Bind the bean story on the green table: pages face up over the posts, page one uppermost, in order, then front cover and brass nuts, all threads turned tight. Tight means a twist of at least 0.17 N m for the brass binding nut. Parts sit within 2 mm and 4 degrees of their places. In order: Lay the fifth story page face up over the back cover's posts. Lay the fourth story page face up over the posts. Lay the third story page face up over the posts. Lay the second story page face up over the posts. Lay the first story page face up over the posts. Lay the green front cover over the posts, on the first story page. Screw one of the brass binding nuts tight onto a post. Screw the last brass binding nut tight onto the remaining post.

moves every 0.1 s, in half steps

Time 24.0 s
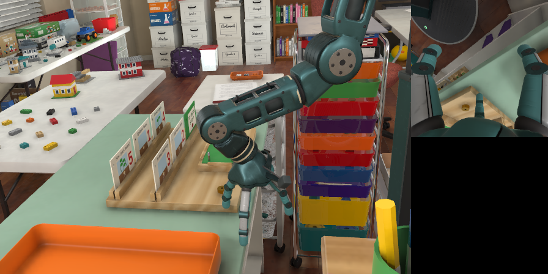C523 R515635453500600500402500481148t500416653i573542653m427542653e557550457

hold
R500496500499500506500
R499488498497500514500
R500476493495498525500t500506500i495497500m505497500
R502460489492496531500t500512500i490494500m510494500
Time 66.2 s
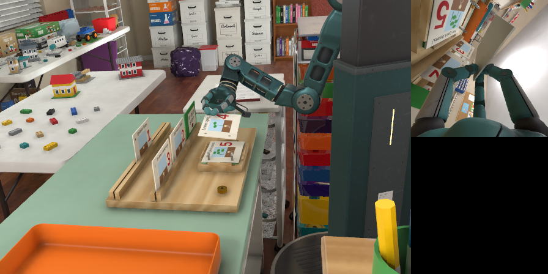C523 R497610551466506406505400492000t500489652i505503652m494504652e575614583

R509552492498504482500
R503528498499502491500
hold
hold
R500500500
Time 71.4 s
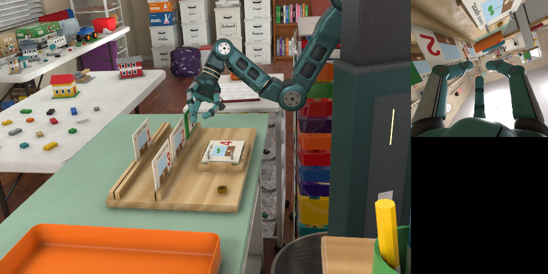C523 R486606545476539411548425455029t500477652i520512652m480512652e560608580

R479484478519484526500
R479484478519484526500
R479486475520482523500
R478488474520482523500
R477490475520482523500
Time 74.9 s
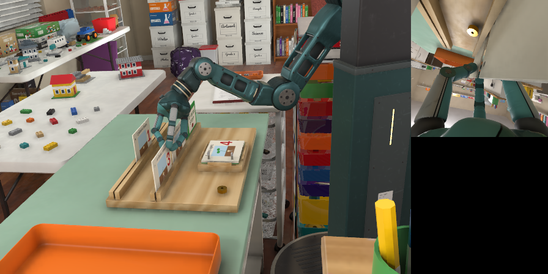C523 R466615516485567427594487468007t500486653i509505653m490506653e550601564

Ri495497500m505497500
Rt500502499i499499499m502499498
R501500502t500503499i499499499m503498498
R503498508t500504499i498499499m504498498
R503496515498500501500i498499499
R502490511492500503500
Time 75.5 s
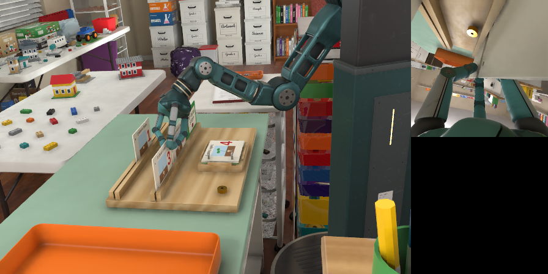C523 R466615517485567427594487468003t500487653i506504653m492505653e551602565

R500484500483500504500
R499480491477500505500
R499480487473500506500
R496478483470500505500
R497478481468500506500
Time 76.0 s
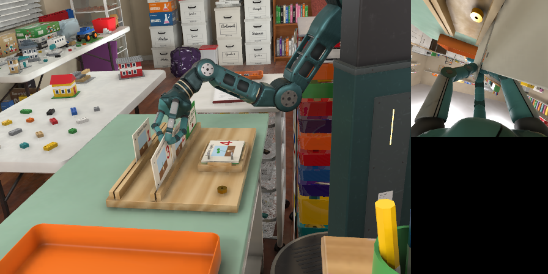C523 R466609515482550415595485471003t500487653i506504652m492505653e553604568

R496480483471500507500
R497484485473500506500
R498484489474500505500
R499486491477500505500
R498486494480500506500
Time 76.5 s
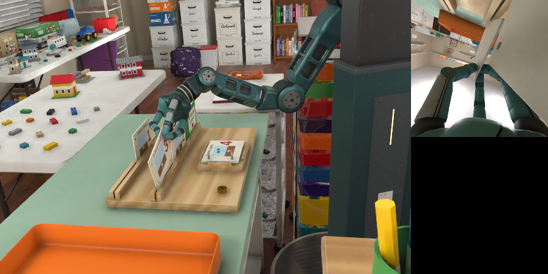C523 R465604511480527406595483475003t500487653i506504652m492504653e556605569

R500490496483500504500
R501494497489500502500
hold
hold
R497472499t500504498i496498498m505497497
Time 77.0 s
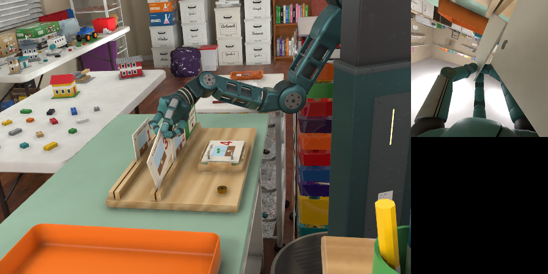C523 R465603510480519404596483477003t500487653i506504652m492504653e557606569

R497442502499502498500t500508496i491495495m510494494
R502420511495504489500t500513494i486492491m515491490
R513420520490508478500t500514493i484491489m517490488
R521436529488512470500
R528464537486512466500
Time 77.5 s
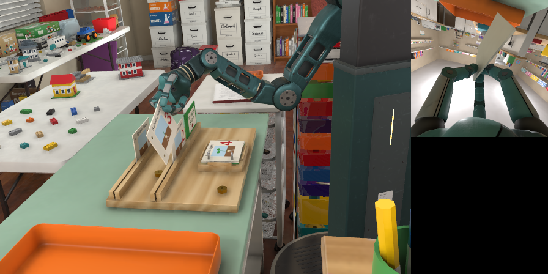C523 R467585514476516404591469472000t500489652i505503652m494504652e553604570

R534486538486510466500
R535500537486510466500
R535508537484510468500
R535516537484510468500
R534522538486510466500
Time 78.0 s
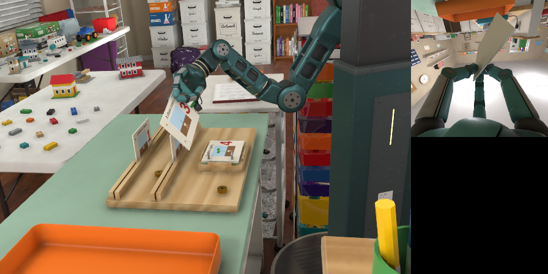C523 R476585524471511405574439470000t500489652i505503652m494504652e559607574

R534526538484508465500
R535528537484508465500
R534532535486508466500
R532536534486508466500
R532538534486508466500
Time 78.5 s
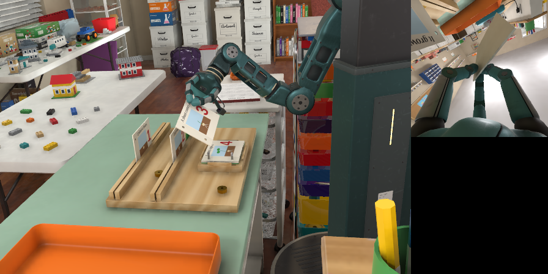C523 R484593534465508407548416475000t500489652i505503652m494504652e567611578

R532540534486508466500
R532544534486506466500
R532548534484506465500
R530552535484508465500
R530556535486506466500
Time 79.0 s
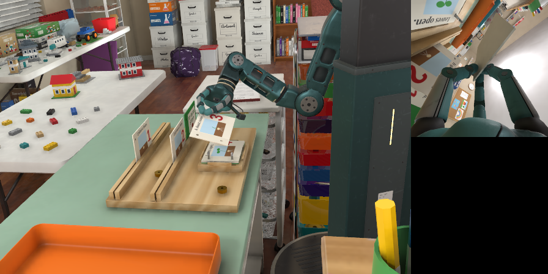C523 R493605543461507408517403486000t500489652i505503652m494504652e576614580

R527558535487506468500
R521554529490506473500
R516546521494504480500
R508526512
hold
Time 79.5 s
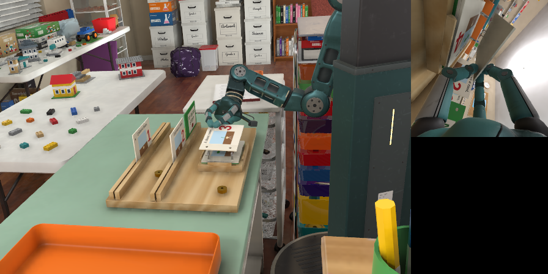C523 R498617550458508409496400493000t500489652i505503652m494504652e581615581

R500500500500500500500
hold
hold
R498510501496496498500
R499518503492494495500
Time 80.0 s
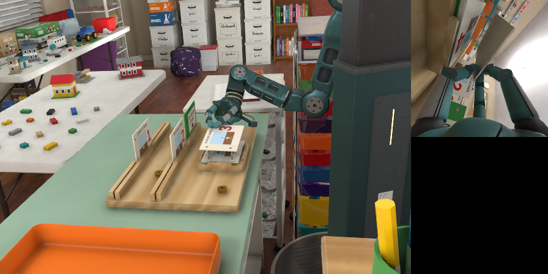C523 R498618550459507409496400494000t500489652i505503652m494504652e580615581

R499514503
R498506501502498499500
R499500498504500500500
R501498497506500498500
R502500499506500498500
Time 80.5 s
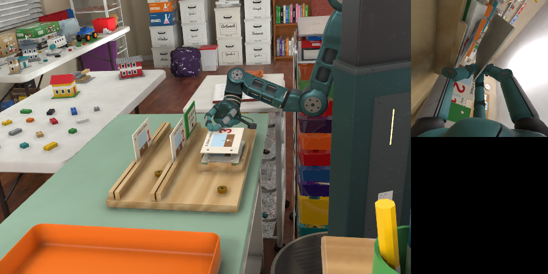C523 R498620550461508408494400494000t500489652i505503652m494504652e579615582

R500502500506500498500
R500502500504500500500
R499502498504500500500
R499502498506500498500
R499502498506500498500
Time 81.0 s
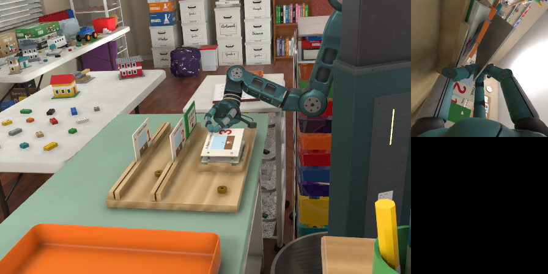C523 R497621550461513409493401489000t500489652i505503652m494504652e579615581

hold
hold
hold
R501498502502500499500t500507497i492495495m509495495
R502500503504500500500t500501500i499500500m501500500
R502502506504500500500t500499500i501500500m499500500
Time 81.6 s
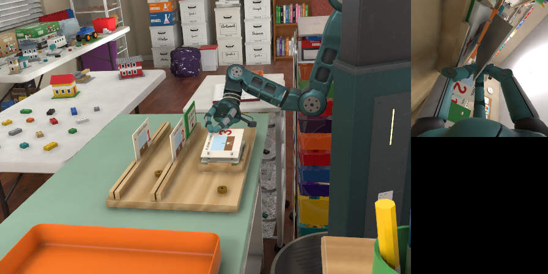C523 R497621550461516409492401486001t500488653i506503652m493504653e578615581

R502504511504500500500t500499500i501501500m499501500
R503504515504500500500t500498499i502501499m498501499
R503506515504500500500t500498499i502501499m498501499
R503508515504500500500t500497499i502501500m497502499
R503508512503500498500i502501500m498501500
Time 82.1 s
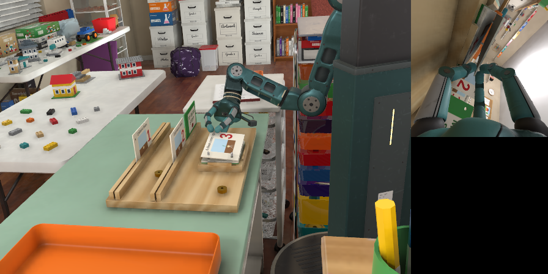C523 R498623553462520410492402482008t500484652i508505652m490506652e578615582

R503508512503500498500t500499500
R503506515
R503504515t500501500
R504502514
R503500508i502501500m498501500
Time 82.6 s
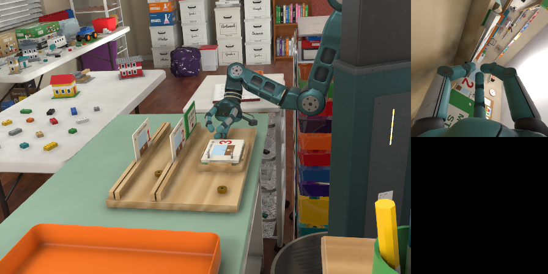C523 R499624557462522410491402480010t500484652i509505652m489506652e578614583

Rt500502500i503502501
R500500500
hold
R500498500501500502500t500497500i504502500m497502500
R496482498504496507500t500491500i508505500m493504500
R493466493509492513500m493504500
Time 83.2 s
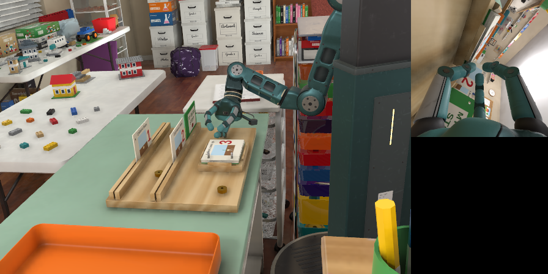C523 R499623557462522410493402479018t500482652i515508652m485509652e578614583

R490456495513488520500
R489458498515484524500
R487460501517484527500
R485466503518484529500
R486470504519484526500
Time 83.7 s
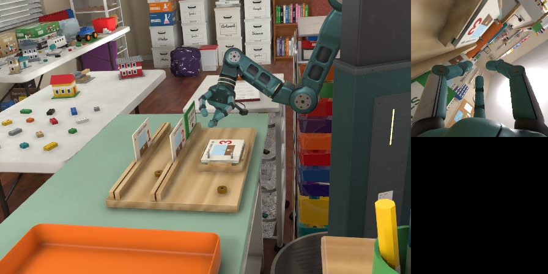C523 R496613556469528409518408466030t500476652i520512652m480512652e572612584

R485474507519482526500
R487476509519482526500
R487480509519482526500
R487482509519484526500
R485482507519482526500
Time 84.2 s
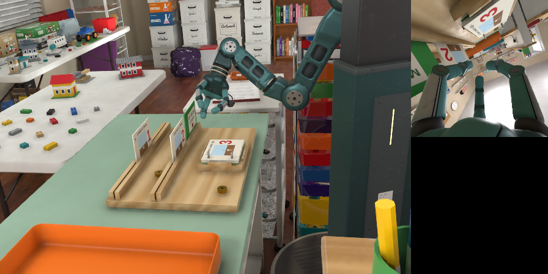C523 R492607559476537410544422456030t500476652i520512652m480512652e565610586

R487484509519482526500
R485486510519482526500
R485488510521482525500
R485488510521482525500
R485490510521482525500
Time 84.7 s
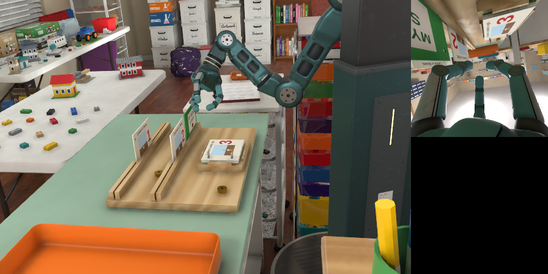C523 R488604561481549415568444453030t500476652i520512652m480512652e560607587

R484492508520480523500
R484494508520480523500
R482494509518480524500
R482498509520480523500
R481500507520480523500
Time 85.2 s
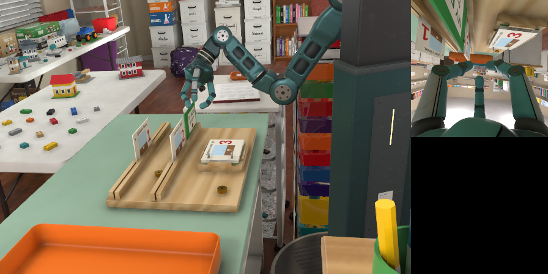C523 R484602564485560421586469460030t500476652i520512652m480512652e556605588

R479504504520480523500
R478508502517482522500
R473520496511490514500
R471526492504496507500
R481518493
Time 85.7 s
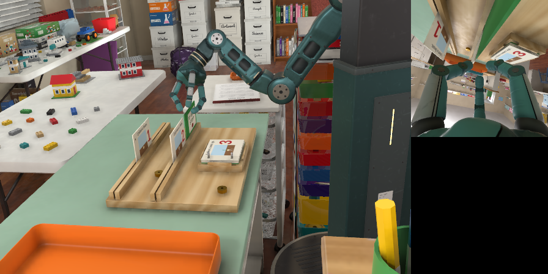C523 R477606564485567427594487469030t500476652i520512652m480512652e555604587

hold
R500502500
hold
hold
hold
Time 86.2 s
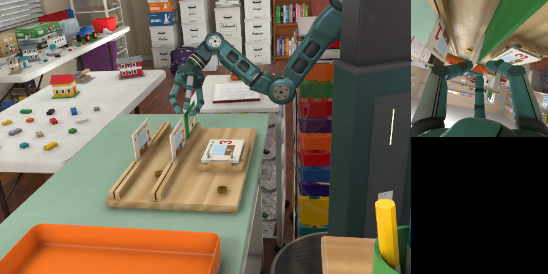C523 R476607563485567427594487468030t500476652i520512652m480512652e555604586

R497510488t500501500i498499500m502499500
R494522475i498499499m502499499
R493528471i499499500
R494526473t500501499i498499499m502499499
R494524475t500501500i499499500m501500500
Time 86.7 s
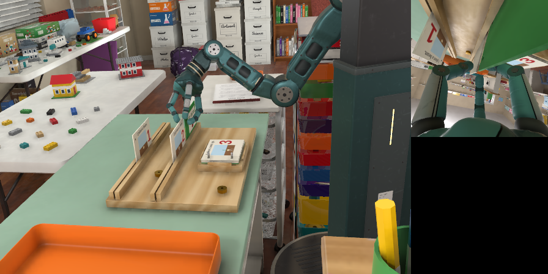C523 R475613557485567427594487469026t500478652i518511652m482510652e556605583

R493520478t500504501i497498501m503498501
R496512486t500503501
Rt500499500i499500500m500500501
R500500500t500502499i497498499m503499499
Rt500504500i497498500m503498500
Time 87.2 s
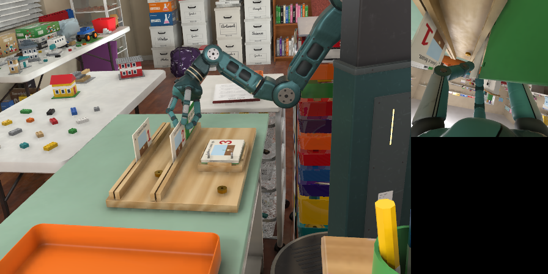C523 R474615555485567427594487468020t500480652i515509652m484509652e557606582

Ri496498500m505497500
Rt500504500i496498500
Rt500505500i495497500m505497500
Rt500505500m505497500
Rt500505500i496497500m505497500
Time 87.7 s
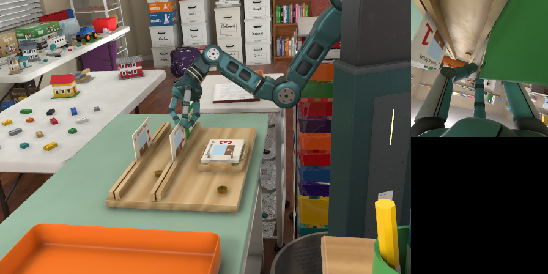C523 R474615555485567427594487468007t500487653i510506653m490506653e557606582

Rt500499500i495497500m506497500
Ri495497500m506497499
Rt500504499i498499499m504498498
Rt500505498m503498497
R501500502t500506498i499499498m504498497
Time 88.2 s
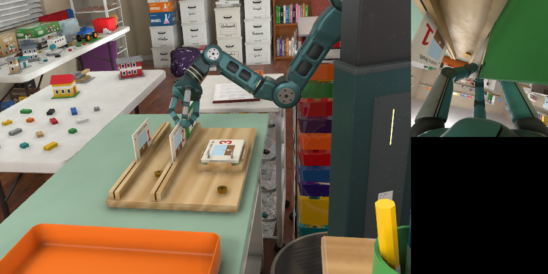C523 R474615555485567427594487468003t500487653i507504652m492505653e557606582

R503500508
R503496515
R502492511493500500500
R501486502485500503500
R499480491477500505500
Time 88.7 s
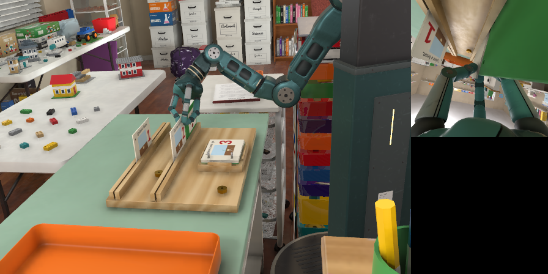C523 R475613556484561423594486469003t500487653i507504652m492505653e557606583

R496478486471500507500
R496478483468500506500
R497478481470500505500
R498480482472500504500
R497482485473500506500
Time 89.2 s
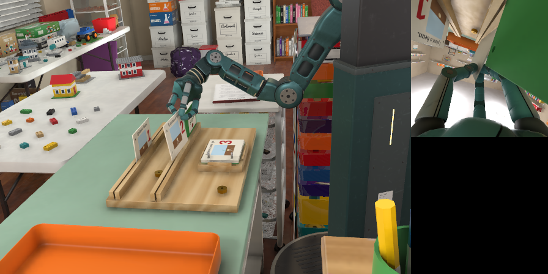C523 R473607551482538409595483474002t500488653i507504652m493504653e560607585

R498484489475502506500
R497486492477502505500
R498488494479500504500
R500490496483500504500
R501494497489500502500
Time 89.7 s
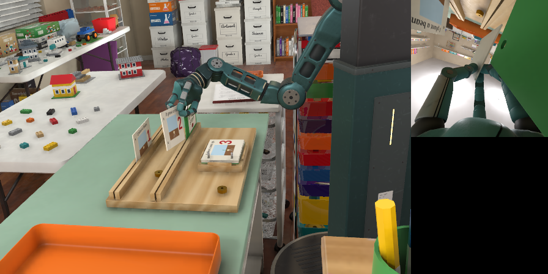C523 R473603549480520404596483476002t500488653i507504652m493504653e562608585

hold
hold
R498500501496500500500
R497500502489500502500t500503499m503499498
R497500502488500503500
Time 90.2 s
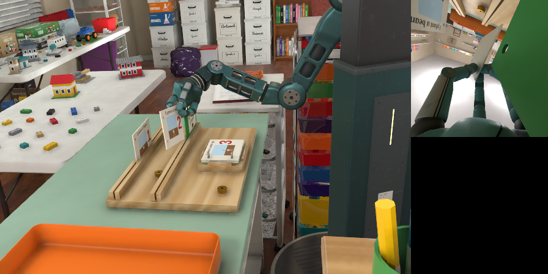C523 R473603550480514403596482477003t500487653i507504652m493504653e563609585

R497500502488500503500
R496500500488500503500m503499499
R496500500488500503500m503499499
Rm503499499
R501498502497500499500
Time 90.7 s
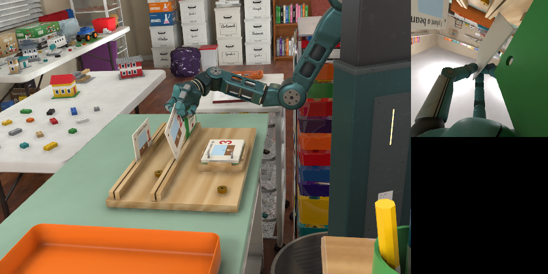C523 R472602550480505402596483479003t500487653i507504652m492504653e563609585

hold
R500500500
hold
hold
R497472499t500505498i497498499m505498498
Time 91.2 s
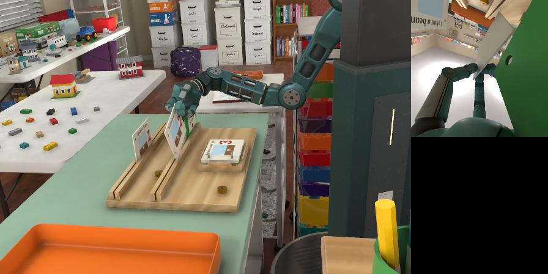C523 R472602550480505402596482479003t500487653i507504652m492504653e563609585

R494442499t500509496i492496495m510495494
R496420498498502494500t500513493i487492491m515492490
R502416499494502487500t500515492i484491489m518491488
R510430501490504478500
R517458501488506470500
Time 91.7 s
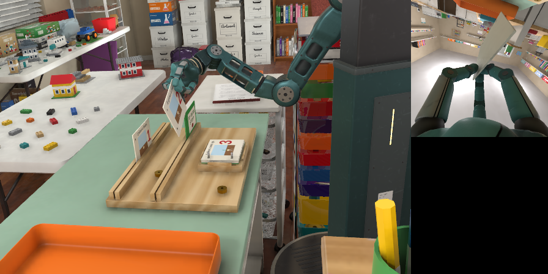C523 R472583550478504403593470478000t500489653i506503651m494504652e558606586

R522480500487508465500
R524492501487508465500
R526502500487508465500
R526510500487508465500
R526514500487508465500
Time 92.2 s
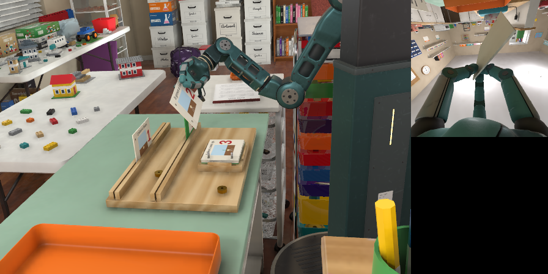C523 R479583550470501405576440476000t500489653i506503651m494504652e562608586

R526516500487508465500
R526520500487508465500
R526524500487506465500
R526528500487506465500
R526530500487508465500
